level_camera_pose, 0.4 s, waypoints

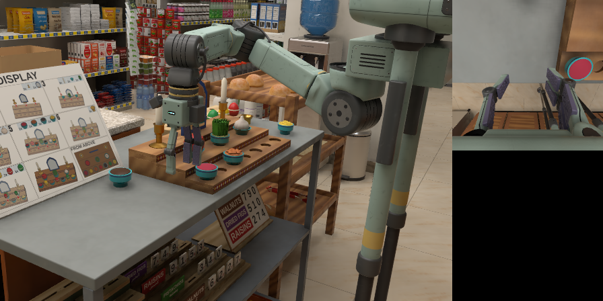R -79 375 1040, 0 100 0, 50 0 87, 70. Base. Camera 475, 2 31 95, 100 -5 0
R480594510500600500550500587070 B500500500

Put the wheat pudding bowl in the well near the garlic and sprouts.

R446595529
